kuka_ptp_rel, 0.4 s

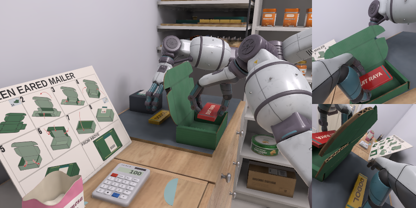R joints 74 20 -45 62 80 -81 -64, 829 -66 78, 1 1 -100, 1 100 1, 119, tips 22 -37 138, 30 152 138, 5 152 139. L joints 44 27 -41 127 11 -93 55, 603 37 123, 9 -13 -99, -100 -4 -9, 53, tips 21 -21 153, 30 -94 155, 6 -94 155. Torso joints 512. Base. Camera 404 890 422, 41 -86 -31, -90 -43 1

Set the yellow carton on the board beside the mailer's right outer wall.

R: PTP_REL {A1 -0.90, A2 -1.56, A3 -1.57, A4 -4.13, A5 0.41, A6 2.56, A7 -4.02}
R: GRIP(118.5)
L: PTP_REL {A1 -2.01, A2 -0.31, A3 -1.14, A4 -4.56, A5 -2.35, A6 5.76, A7 -0.05}
L: GRIP(38.6)
